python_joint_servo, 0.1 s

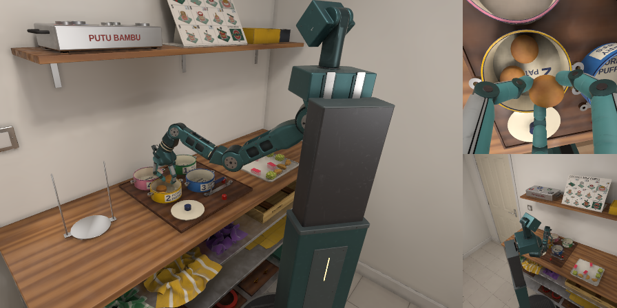R joints -59 47 67 13 -81 148, 379 502 102, 12 -8 -99, 0 -100 8, 39, tips 0 -19 152, 28 16 153, -28 16 153. Torso joints 684. Base. Camera -792 465 760, 89 -19 -42, -19 -98 4
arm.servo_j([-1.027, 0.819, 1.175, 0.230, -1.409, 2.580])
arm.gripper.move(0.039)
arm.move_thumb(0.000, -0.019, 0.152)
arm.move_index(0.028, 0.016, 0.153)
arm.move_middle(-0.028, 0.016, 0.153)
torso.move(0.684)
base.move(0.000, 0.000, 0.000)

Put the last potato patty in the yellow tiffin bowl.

arm.servo_j([-1.026, 0.817, 1.179, 0.231, -1.411, 2.580])
arm.gripper.move(0.025)
arm.move_thumb(0.000, -0.017, 0.151)
arm.move_index(0.025, 0.012, 0.151)
arm.move_middle(-0.025, 0.014, 0.151)
